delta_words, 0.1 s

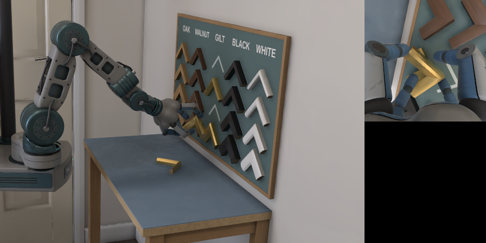R 48 490 1736, 69 46 56, 66 -72 -23, 84, tips 0 -51 157, 34 0 154, 0 53 158, -33 0 154. Base. Camera 641, 1 27 96, 100 -5 0

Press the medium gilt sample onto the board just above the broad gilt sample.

R right 6 up 13 away 2 tipaway 6 cw 5 tipright 6 close 14t500512498i500500500m500480497r500500500 B500500500
